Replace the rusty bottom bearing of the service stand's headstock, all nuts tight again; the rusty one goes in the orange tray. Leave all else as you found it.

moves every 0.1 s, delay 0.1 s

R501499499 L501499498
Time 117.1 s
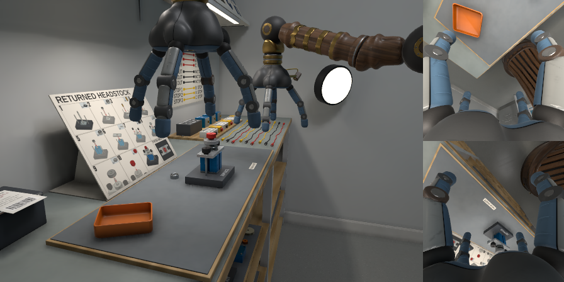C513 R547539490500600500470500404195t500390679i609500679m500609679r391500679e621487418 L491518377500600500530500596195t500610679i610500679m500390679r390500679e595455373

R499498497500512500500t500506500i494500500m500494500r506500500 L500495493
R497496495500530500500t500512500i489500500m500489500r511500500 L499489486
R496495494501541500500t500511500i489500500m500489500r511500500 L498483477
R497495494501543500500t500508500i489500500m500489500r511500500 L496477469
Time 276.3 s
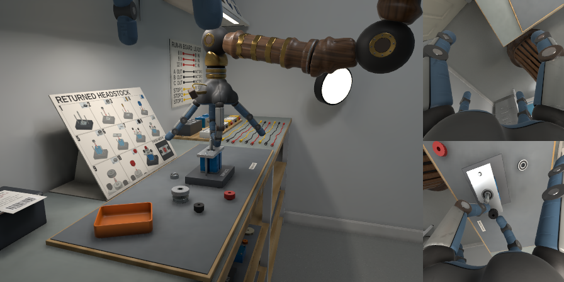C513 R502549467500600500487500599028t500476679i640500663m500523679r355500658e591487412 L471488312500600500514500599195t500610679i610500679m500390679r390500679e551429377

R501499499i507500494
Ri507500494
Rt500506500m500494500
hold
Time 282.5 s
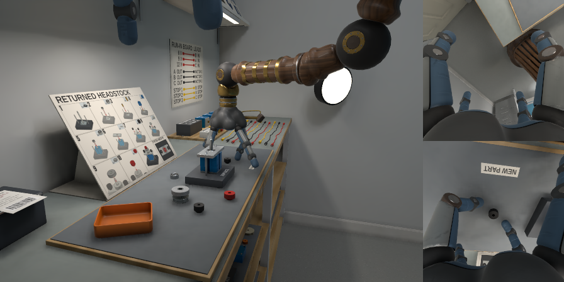C513 R513572496500600500416501446066t500457679i645500658m500543679r355500658e584485421 L471488312500600500514500599195t500610679i610500679m500390679r390500679e551429377

R501467498
R501458499
R501453499
R500451498499501500500
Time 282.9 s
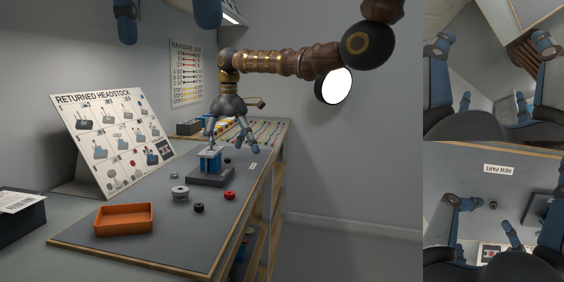C513 R513559496500600501416500446066t500457679i646500657m500543679r354500658e586485420 L471488312500600500514500599195t500610679i610500679m500390679r390500679e551429377

R498452494499506499500
R496456487499512499500
R491472472499516500500
R486489459499519500500
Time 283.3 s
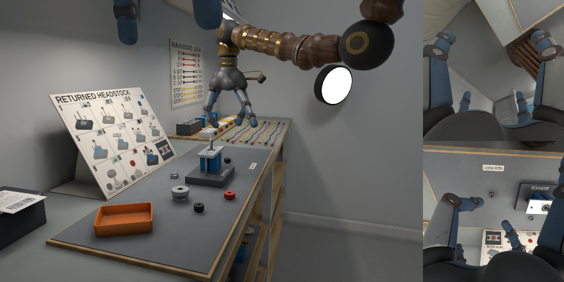C513 R512539493500600501411500454066t500457679i646500657m500543678r354500658e585485420 L471488312500600500514500599195t500610679i610500679m500390679r390500679e551429377

R484499453499520499500
R483501452499520500500
R485502455499520500500
R487504460499520500500
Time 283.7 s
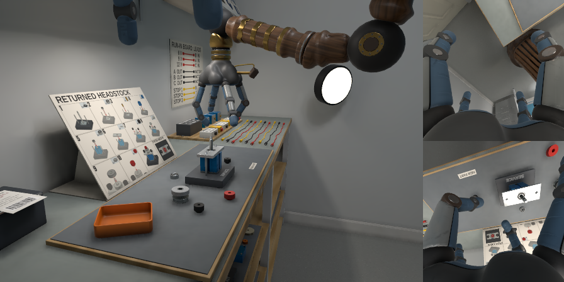C513 R505536475500600500402500482067t500457679i646500657m500543678r354500658e589486415 L471488312500600500514500599195t500610679i610500679m500390679r390500679e551429377

R489505467500520500500
R492505474500520500500
R494504481499520501500
R496503487499518501500
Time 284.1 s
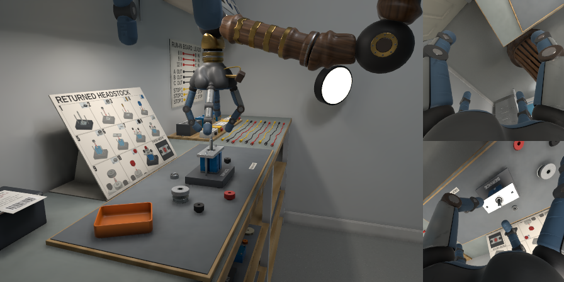C513 R501538461501600501401501510067t500457679i646500657m500543678r354500658e591487412 L471488312500600500514500599195t500610679i610500679m500390679r390500679e551429377

R499501493499511500500
hold
hold
hold
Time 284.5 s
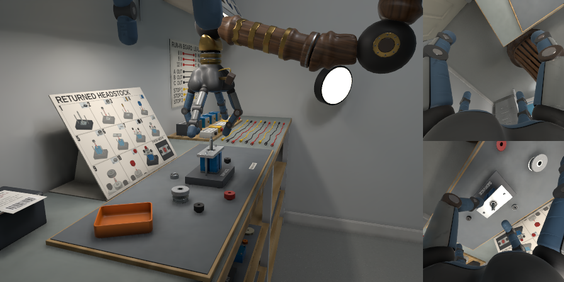C513 R499540457501600499405501532067t500457679i646500657m500543678r354500658e591487411 L471488312500600500514500599195t500610679i610500679m500390679r390500679e551429377

hold
hold
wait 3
R501510499
R501522498
